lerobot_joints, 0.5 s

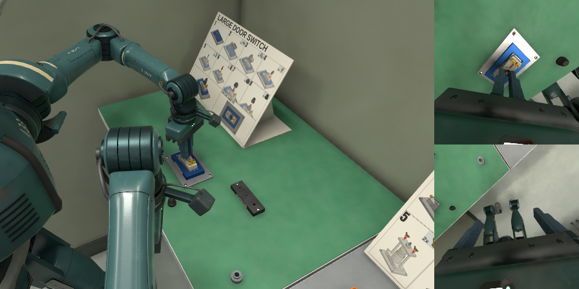R joints 88 31 -61 120 -77 115 -88, 337 -103 228, 0 0 -100, 0 -100 0, 110. L joints 85 72 -92 119 -94 85 12, 382 314 58, 0 0 -100, -57 -82 0, 11. Torso joints 381. Base. Camera 415 -424 721, 5 76 -65, 100 -6 1
{"right_j1.pos": 87.7, "right_j2.pos": 30.8, "right_j3.pos": -60.6, "right_j4.pos": 120.0, "right_j5.pos": -76.8, "right_j6.pos": 115.1, "right_j7.pos": -88.3, "right_grip.pos": 100, "left_j1.pos": 85.3, "left_j2.pos": 72.3, "left_j3.pos": -92.4, "left_j4.pos": 118.7, "left_j5.pos": -94.4, "left_j6.pos": 84.6, "left_j7.pos": 11.8, "left_grip.pos": 10, "t1.pos": 380.6, "forward.pos": 0.0, "left.pos": 0.0, "turn_left.pos": 0.0}

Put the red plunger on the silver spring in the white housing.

{"right_j1.pos": 87.8, "right_j2.pos": 30.7, "right_j3.pos": -60.6, "right_j4.pos": 120.0, "right_j5.pos": -76.8, "right_j6.pos": 115.1, "right_j7.pos": -88.3, "right_grip.pos": 100, "left_j1.pos": 87.5, "left_j2.pos": 75.4, "left_j3.pos": -90.0, "left_j4.pos": 118.2, "left_j5.pos": -91.6, "left_j6.pos": 88.0, "left_j7.pos": 7.9, "left_grip.pos": 23, "t1.pos": 380.6, "forward.pos": 0.3, "left.pos": 0.0, "turn_left.pos": 0.0}
